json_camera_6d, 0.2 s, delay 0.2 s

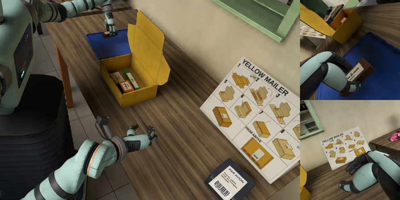R -22 85 696, 8 -33 94, 98 19 -2, 26, tips 13 20 104, 18 58 105, 4 59 105. L -236 -394 1359, -12 69 71, -54 -65 54, 25, tips 13 -20 105, 17 -57 105, 3 -57 105. Base. Camera 776, 12 -70 -70
{"right": {"position": [-0.022, 0.085, 0.696], "rotation": [0.171, -0.926, -0.336, 0.982, 0.188, -0.017], "gripper": 0.026, "thumb": [0.013, 0.020, 0.104], "index": [0.018, 0.058, 0.105], "middle": [0.004, 0.059, 0.105]}, "left": {"position": [-0.236, -0.394, 1.359], "rotation": [-0.834, 0.316, -0.452, -0.538, -0.647, 0.541], "gripper": 0.025, "thumb": [0.013, -0.020, 0.105], "index": [0.017, -0.057, 0.105], "middle": [0.003, -0.057, 0.105]}, "base": [0.000, 0.000, 0.000]}

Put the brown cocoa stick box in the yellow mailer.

{"right": {"position": [-0.023, 0.085, 0.696], "rotation": [0.171, -0.926, -0.338, 0.982, 0.188, -0.018], "gripper": 0.026, "thumb": [0.013, 0.021, 0.104], "index": [0.018, 0.058, 0.105], "middle": [0.004, 0.059, 0.105]}, "left": {"position": [-0.211, -0.372, 1.271], "rotation": [-0.680, 0.408, -0.609, -0.709, -0.577, 0.405], "gripper": 0.010, "thumb": [0.014, -0.036, 0.100], "index": [0.017, -0.046, 0.102], "middle": [0.003, -0.051, 0.103]}, "base": [0.000, 0.000, 0.000]}
